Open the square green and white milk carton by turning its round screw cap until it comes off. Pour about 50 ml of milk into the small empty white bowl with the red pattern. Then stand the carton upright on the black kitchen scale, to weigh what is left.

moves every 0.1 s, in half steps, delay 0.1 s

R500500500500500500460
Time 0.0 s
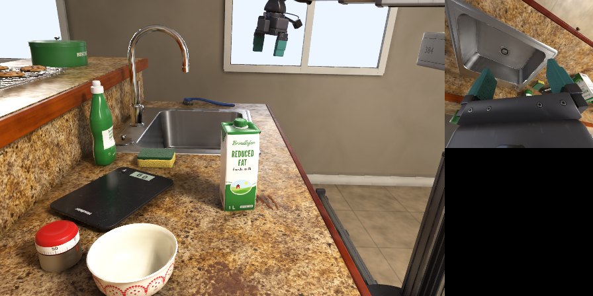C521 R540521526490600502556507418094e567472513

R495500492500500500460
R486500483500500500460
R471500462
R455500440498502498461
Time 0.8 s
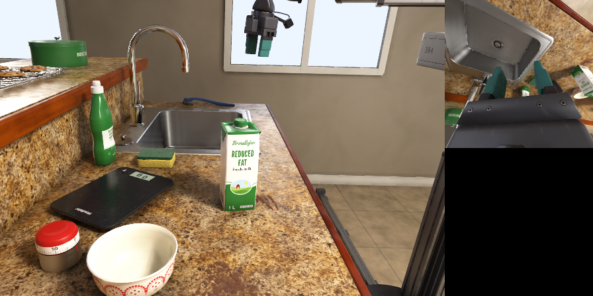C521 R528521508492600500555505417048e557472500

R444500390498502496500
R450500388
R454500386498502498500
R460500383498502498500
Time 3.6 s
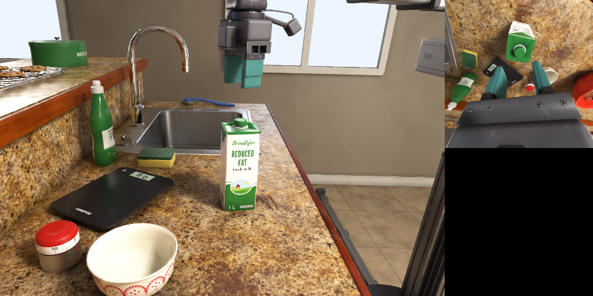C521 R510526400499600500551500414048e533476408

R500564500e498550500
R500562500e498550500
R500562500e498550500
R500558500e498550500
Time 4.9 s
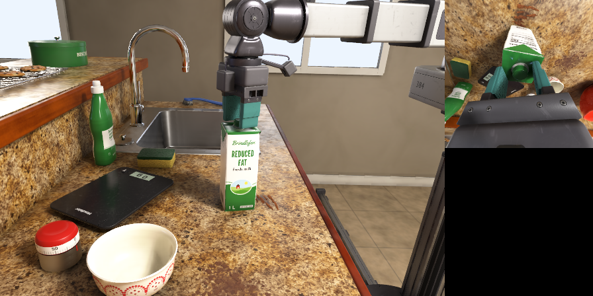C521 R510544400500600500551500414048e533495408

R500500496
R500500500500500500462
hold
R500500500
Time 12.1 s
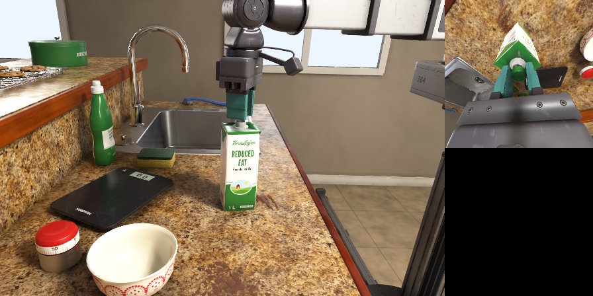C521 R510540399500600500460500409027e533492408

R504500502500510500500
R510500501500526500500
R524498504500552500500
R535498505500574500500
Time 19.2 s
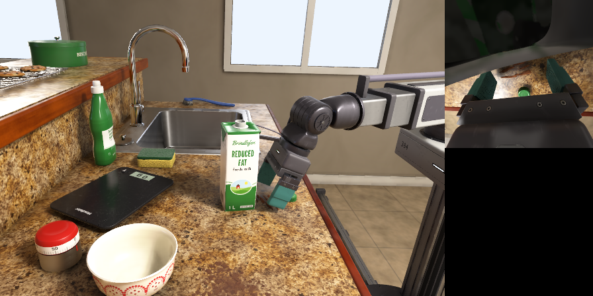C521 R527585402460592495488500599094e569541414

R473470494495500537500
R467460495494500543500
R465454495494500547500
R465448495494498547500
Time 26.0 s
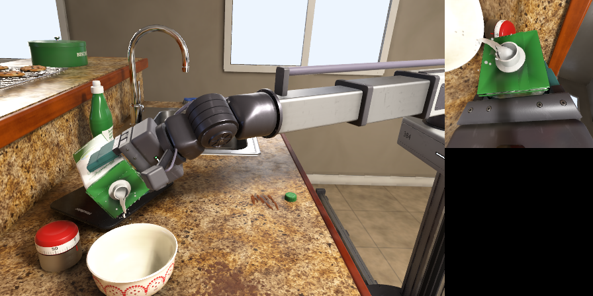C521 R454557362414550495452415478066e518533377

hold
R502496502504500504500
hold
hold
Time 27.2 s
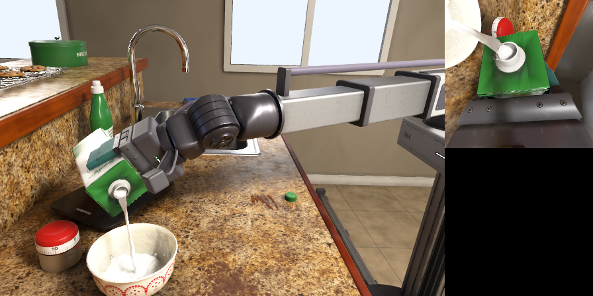C521 R454556362413549497454415474066e519533376

R502508500487500493500
R502510500483500491500
R502512500481500492500
R502512498481500490500
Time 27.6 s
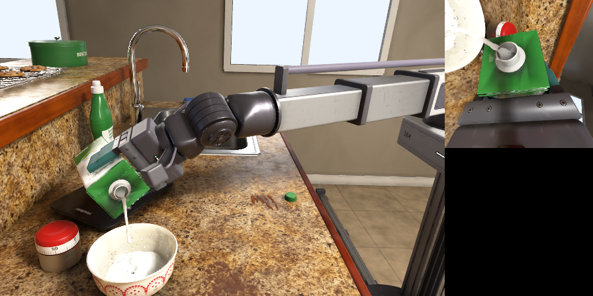C521 R454558362416553492449416482066e518532377

R504510498481500490500
R504508496481500490500
R504508498481500492500
R502506498490500495500
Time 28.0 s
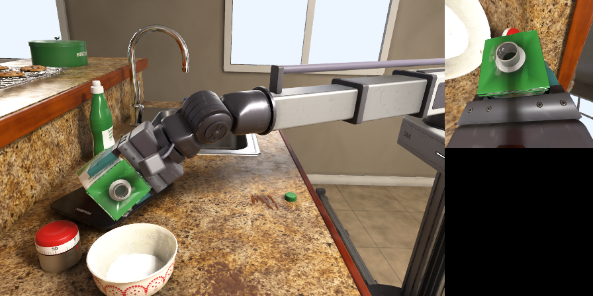C521 R455560361420558484443418494066e516532380

hold
hold
hold
R496494502496498500500
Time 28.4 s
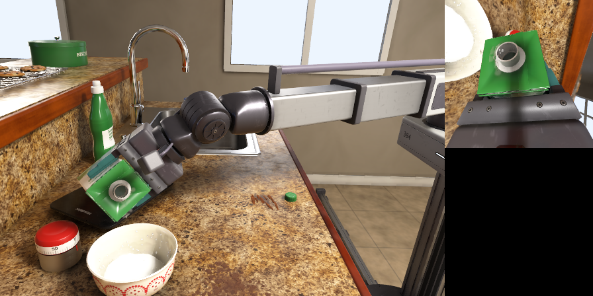C521 R455561361421558482441419497066e516533381

R490492505488498501500
R481486512476498502500
R475482516468500503500
R470478523460502503500
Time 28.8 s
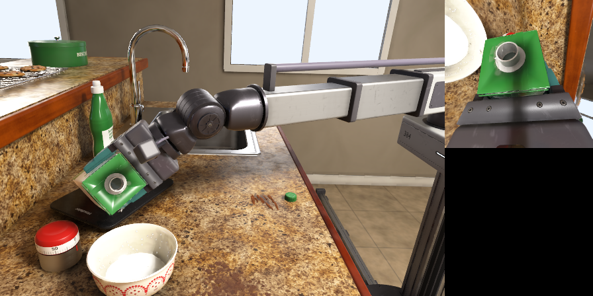C521 R452560362421556474441419505066e514532384

R468476527458504502500
R471476533458508500500
R471478537458510498500
R473478540457510496500
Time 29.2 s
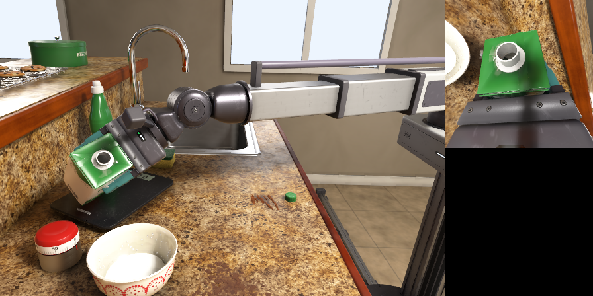C521 R447555367421548462441425530066e509532394

R476480544457510494500
R478484546459510492500
R480486548461512489500
R480488548461510487500
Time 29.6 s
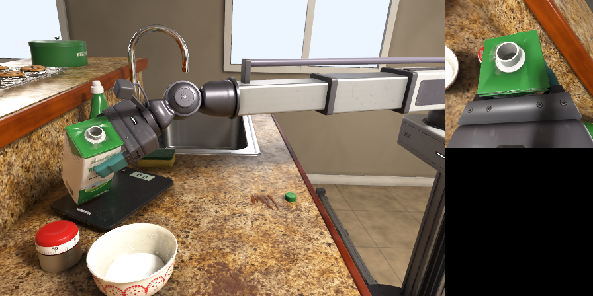C521 R442552375421540455440441554066e505532404

R484488548462508483500
R486492549462506481500
R490494549464506479500
R494498551466502477500
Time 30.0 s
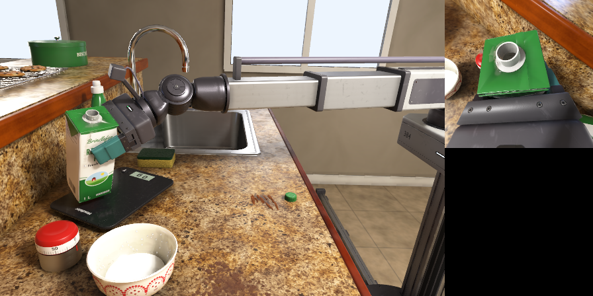C521 R439551385423537449437465569066e501532414

R500500548468498475500
R504502546472496476500
R509506537478494480500
R508506527487494485500
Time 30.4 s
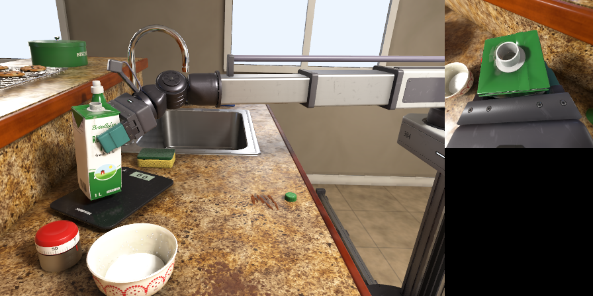C521 R439551394430538440433491573066e498532426

R508502517493494491500
R503500510497498494500
hold
hold
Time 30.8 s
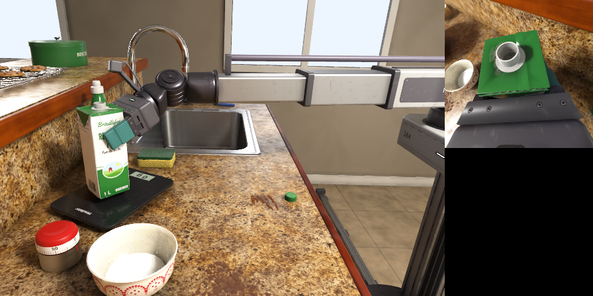C521 R440552397434540436430500572066e497532432

hold
R502500500
R502508500e500512502
R502518500e500522502
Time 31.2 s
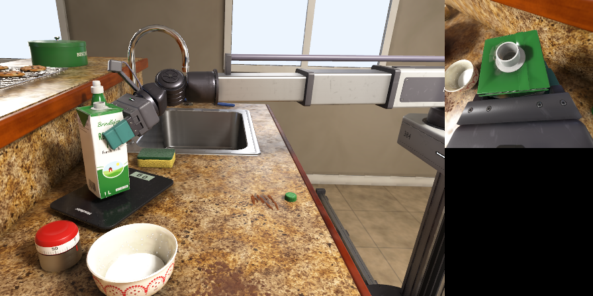C521 R440552397434540436430500572066e496532431

R500524500498500500500e500528502
Re498518502
hold
hold
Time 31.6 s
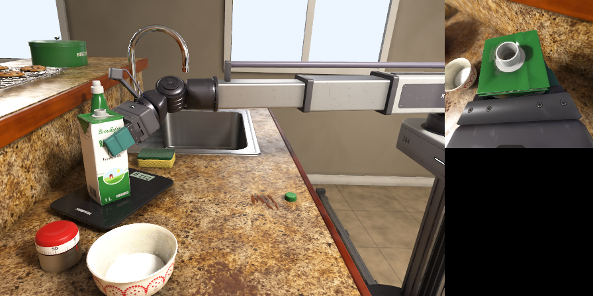C521 R440555397434539436430500572066e496536431

hold
hold
R500500500500500500528
hold
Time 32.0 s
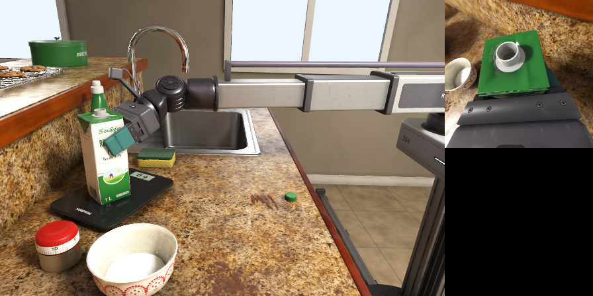C521 R440555397434540436430500572065e496536432

hold
R502500500
hold
hold
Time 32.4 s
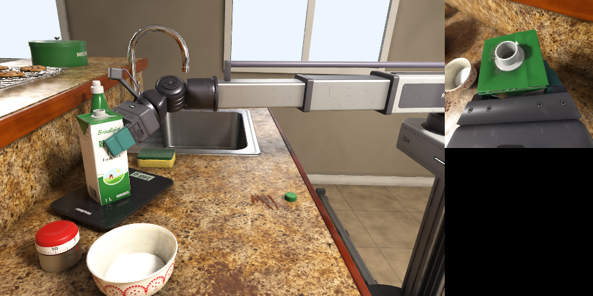C521 R440555397434540436430500572074e496536431

hold
hold
R502500504
R511500511
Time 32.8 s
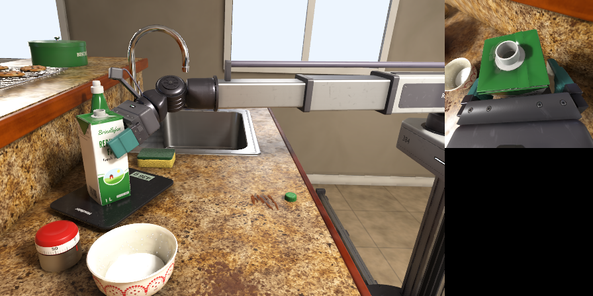C521 R440555397434540436430500572093e496536431

R524500524
R542500539
R555500551
R559502559
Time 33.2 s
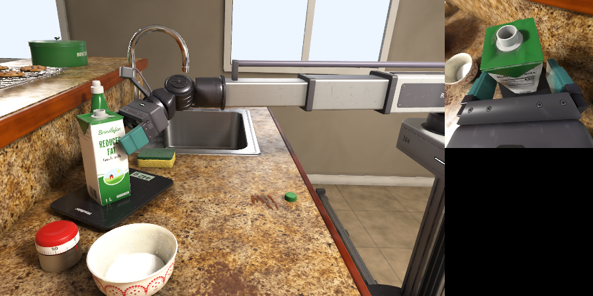C521 R445555402434540436430500572093e501536435

R555502555
R542502541
R526500526
R511500511
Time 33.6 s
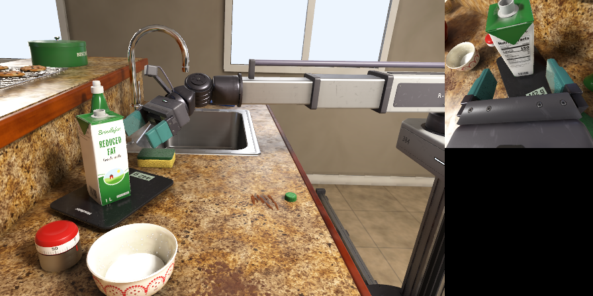C521 R455555411434539436430500572093e511536444

hold
hold
hold
hold
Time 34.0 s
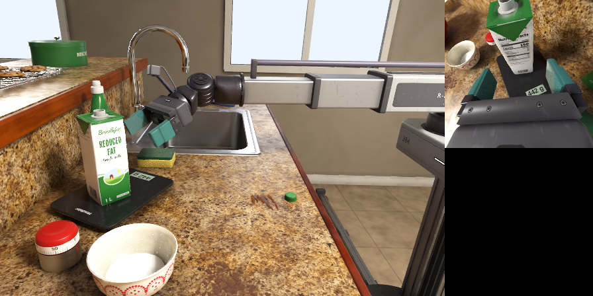C521 R456555412434539436430500572093e513536445

hold
hold
hold
hold
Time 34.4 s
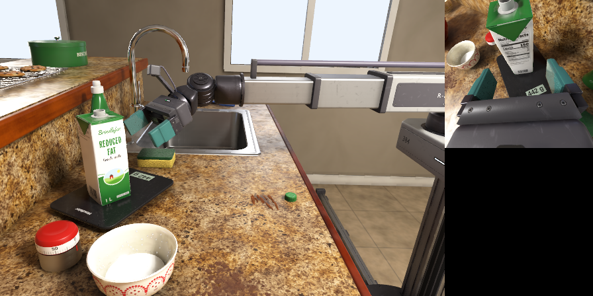C521 R456555412434539436430500572093e513536445

hold
hold
hold
hold
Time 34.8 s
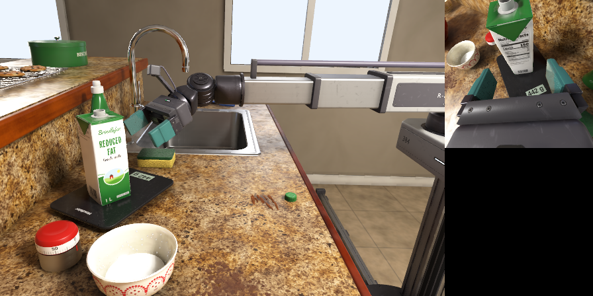C521 R456555412434539436430500572093e513536445

hold
hold
hold
hold
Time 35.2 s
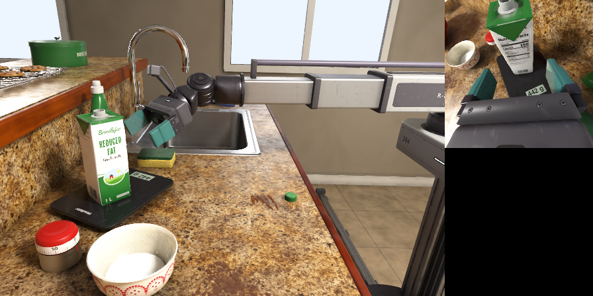C521 R456555412434539436430500572093e513536445

done
